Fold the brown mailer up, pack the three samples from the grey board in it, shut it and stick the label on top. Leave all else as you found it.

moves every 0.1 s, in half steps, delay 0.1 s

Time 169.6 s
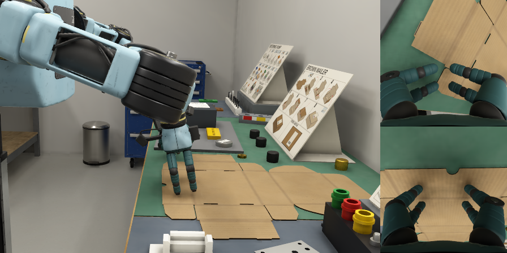C513 R499583479521598501493500600076t519454631i519546631m481546631r481454631e487519402 L497584530537591479551461423017t519517609i519484609m481484609r481516609e437508602

L498500498
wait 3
Ri500501501
L500498498
hold
hold
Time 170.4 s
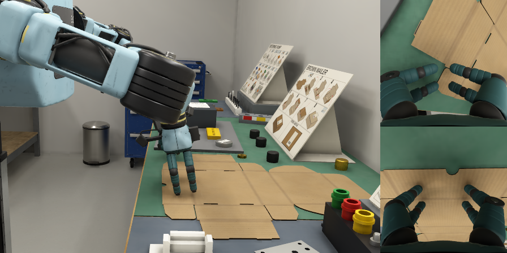C513 R499583479520598502493500600076t518453631i519546631m481546631r481454631e487519402 L497584530537591479551461423017t519517609i519484609m481484609r481516609e437508601

Ri500502500 L500508496
Rt500501500 L500518496
L498524494
Ri500502501 L498522494
Rt501501501 L499514488
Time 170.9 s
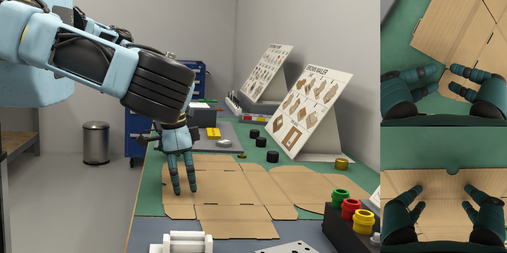C513 R499583479520598502493500600076t518454631i519546631m481546631r481454631e487519402 L497586530537591479551461423017t519517609i519484609m481484609r481516609e438509601

L499506484
L501502482
L501500484
L499500486
